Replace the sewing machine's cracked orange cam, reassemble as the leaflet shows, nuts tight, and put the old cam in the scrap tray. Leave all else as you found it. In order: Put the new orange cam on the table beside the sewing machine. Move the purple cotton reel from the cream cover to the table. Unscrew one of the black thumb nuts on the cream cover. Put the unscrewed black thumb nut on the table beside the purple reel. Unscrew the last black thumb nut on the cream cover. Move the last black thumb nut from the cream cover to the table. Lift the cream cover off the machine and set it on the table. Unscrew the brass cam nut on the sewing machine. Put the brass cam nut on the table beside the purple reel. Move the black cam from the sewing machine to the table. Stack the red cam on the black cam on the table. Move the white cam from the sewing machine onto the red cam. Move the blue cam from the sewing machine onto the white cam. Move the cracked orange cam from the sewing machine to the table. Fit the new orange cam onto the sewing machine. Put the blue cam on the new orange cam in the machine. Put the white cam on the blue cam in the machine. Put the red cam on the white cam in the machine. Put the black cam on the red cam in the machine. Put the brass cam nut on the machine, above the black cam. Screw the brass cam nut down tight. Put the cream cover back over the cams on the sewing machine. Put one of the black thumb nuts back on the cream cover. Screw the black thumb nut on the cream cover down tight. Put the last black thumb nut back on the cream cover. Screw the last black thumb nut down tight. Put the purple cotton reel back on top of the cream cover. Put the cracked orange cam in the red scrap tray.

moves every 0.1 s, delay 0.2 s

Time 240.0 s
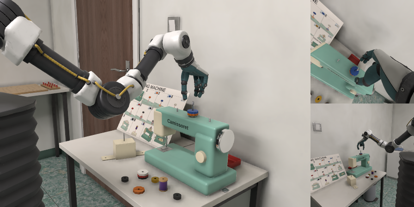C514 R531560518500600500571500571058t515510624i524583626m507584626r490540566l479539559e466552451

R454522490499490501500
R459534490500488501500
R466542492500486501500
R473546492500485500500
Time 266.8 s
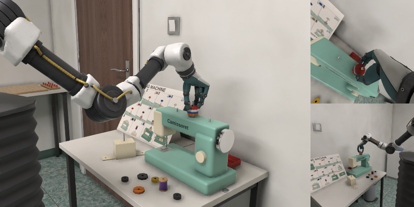C514 R536572519501600498572501569035t515520624i524570626m506570626r490543556l478542551e464554453

R499499499t500495500i500505500m500505500
Rt500490500i500511500m500512500r500500503l500499504
Rt500494500i500509500m500509500r500499504l500499503
Rt500498500i499505500m500506499r500498507l501498506
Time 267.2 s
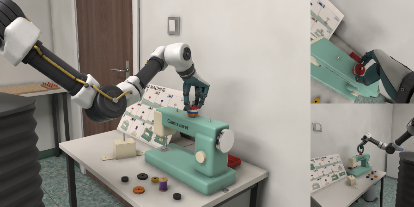C514 R536572519501600498572501569047t515514624i524576626m506576626r490542556l478541551e464554453

Rm500501499r500499504l500500503
Rr500500504l500500503
Rr500500502l500500502
Rr500500502
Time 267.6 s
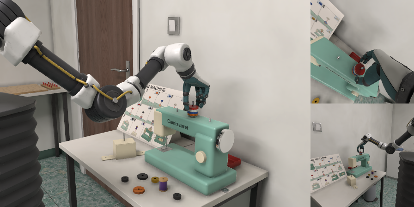C514 R536572519501600498572501569054t515512624i523581626m506581625r490541563l478540557e464554453

Rr500500502
Rr500500502l501500501
R498497500
R498494500r500499501
R498489500l500499501
R499482500
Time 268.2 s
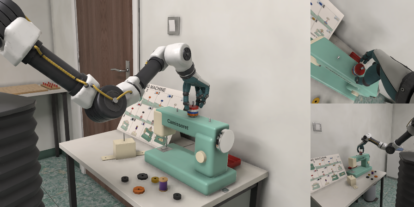C514 R536571519501600498572501569054t515512624i523581626m506581625r490541566l479540559e464553453

R499476500
R498473499
R498474499
R498479500
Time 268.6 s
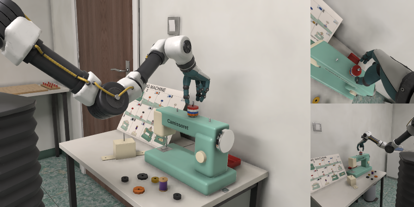C514 R536563519501600498572501569054t515512624i523581626m506581625r490540566l479539560e466551454

R499485500
hold
hold
R498498499
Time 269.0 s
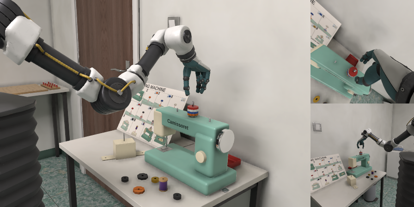C514 R536557519501600498572501569054t515512624i523581626m506581625r490540566l479539560e468548456

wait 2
Rt500499500i500501500m500499500
Rt500494501i499507501m499490497
Rt500486501i496516501m499471480
Rt500480499i494521498m500465461
Rt500482498i493516497m501475456
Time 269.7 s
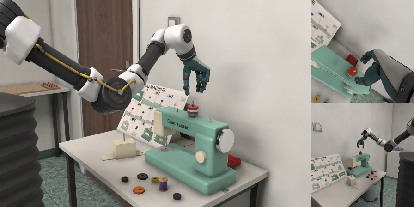C514 R536557519501600498572501569057t515509625i523586627m505575623r490540566l479539560e468548456

hold
Rm501499488
Rm500500496
Rt500499500
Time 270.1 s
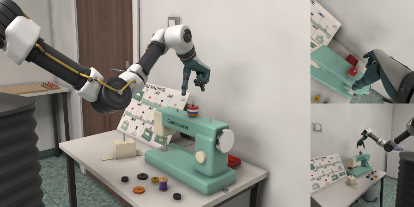C514 R536557519501600498572501569071t515489623i516605624m506544577r490540566l479539560e468548456

hold
hold
R493500498t500512501i500484501
R485503495500499500500t500514502i500484500
R473509489500496500500t500514501i500486496
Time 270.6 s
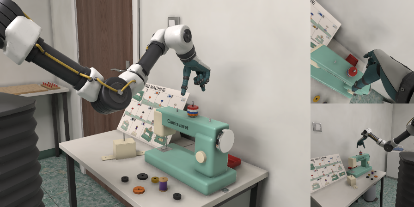C514 R535558519501600498572501569069t515489623i515602625m506544575r490540566l479539560e467549455

R463515485501494501500i500490488
R456523483501492502500t500502497i500495492
R455528484501490502500t500505494i500496493
R458535486502488502500t500505493i500498496
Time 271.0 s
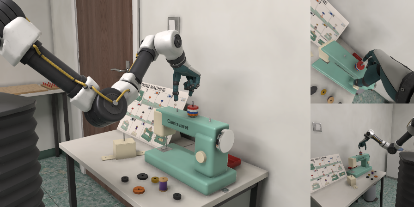C514 R522564513500600499567500574045t515504624i515583616m506544575r490540566l479539560e464557442

R463541490502487503500t500504493
R468546493502485503500t500504492
R472548495502484503500t500504493
R476550497502484503500t500503501i500497499m500500499r500500499l500500499
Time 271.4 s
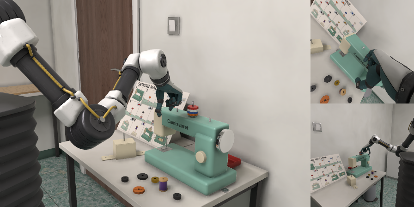C514 R507581509497600501552500586037t515510616i515581612m506544575r490540566l479539560e458563424

R479552499501483504500t499500500i500500499r500501500l501500500
R481553501501483504500t500501498i500501500r500501500
R483553502502484503500r500500501
R484554504502484503500
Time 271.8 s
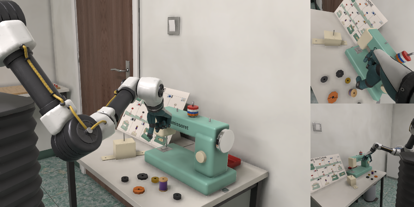C514 R498603508492600502530501596034t515512613i515580611m506544574r490541566l479539559e451568419

R485552504501485502500
R485549504500487502500
R485545503500490502500r500500499
R490532503501494501500
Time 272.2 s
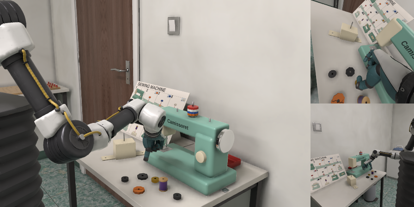C514 R490628509487599500507501600034t515513611i515581611m506544574r490540567l479539560e444572425

R494519501501497500500
R497508500
hold
hold
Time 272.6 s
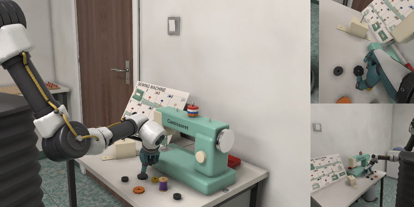C514 R488636510486599501502500600034t515513611i515581611m506544574r490540566l479539560e442573429

hold
hold
hold
R500499500
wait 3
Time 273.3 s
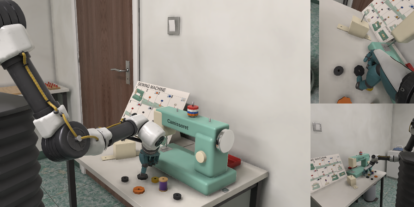C514 R489636510486599501503500600034t515513611i515581611m506544574r490540566l479539560e442573429

R500502499500499500500
R500506498
R500510498
R499512499
R499510500
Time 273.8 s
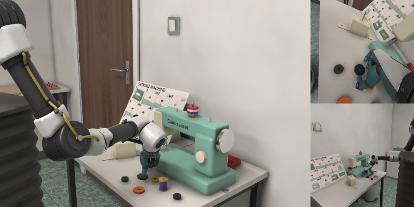C514 R489639509486599501502500600034t515513611i515581611m506544574r490540566l479539560e442573430

R499507500
hold
hold
Rt500505497i501495496
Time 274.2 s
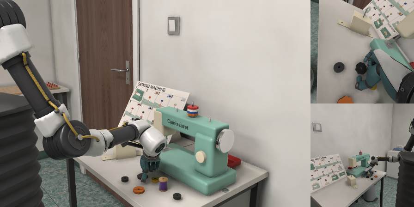C514 R489641509486599501502500600034t516513610i515581611m506544574r490540566l479539560e442573432

hold
R498503500500500500500
Rt500505499i500496499
Rt500505500i500495500
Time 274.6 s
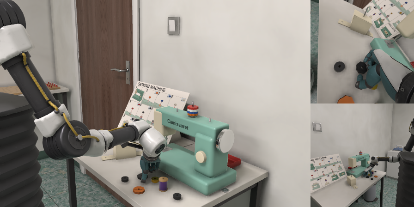C514 R489642509486599500502500600028t516517607i516576608m506544574r490540566l479539560e442573432

R498499500
Rt500501500i500500501
Ri500498499l500500499
Rt501504499i501495498m500500497r500500497l500500498
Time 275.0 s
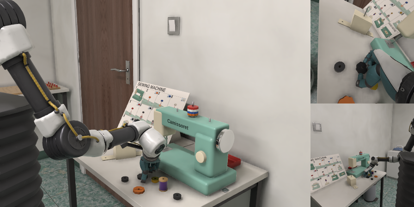C514 R489642509486599500502500600023t516520607i516573608m506544574r490540566l479539559e442573432

Rt501507498i501492497l500500497
Ri501493498m500500497r500500497
Rm500500497r500500497l501500497
Rt500504499i500496499m500500497r500500497
Ri500497500m500500497r500500497l501501498
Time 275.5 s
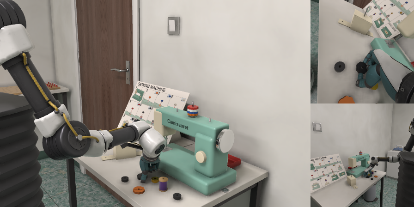C514 R489643509486599500502500600022t516521606i517572607m506544570r490540562l479539556e442573432

Rm500500497r500500497l500501498
Rm500500497r500501498
R499497500i501496499
R499493500r499501499l500501499
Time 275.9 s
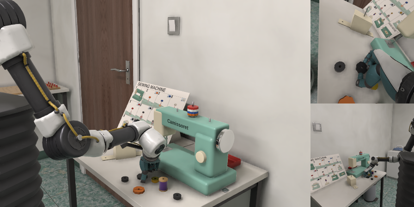C514 R489643509486599500502500600022t516521606i517573608m506544566r491540559l479540553e442573432

R499488500
R499482500
R502474500500502500500
R506463500500504500500
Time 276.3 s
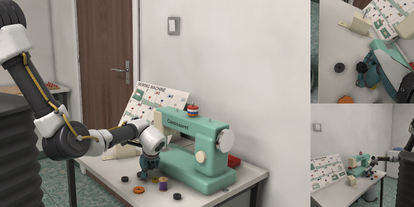C514 R489639509486599500502500600022t516521606i517573608m506544565r490541558l479541553e442573430

R509456499500505500500
R513451499500507500500
R516449500499510501500
R518449502499512501500
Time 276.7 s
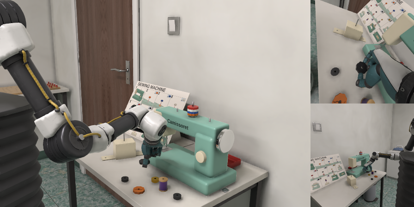C514 R493622509487599502509500600022t516521606i517573608m506544565r490541558l479541553e447571424

R519449504500513500500i500495498r500501500
R519449505500513500500r500501499
R520451506499514500500
R521451507499516500500t501503500r500501500
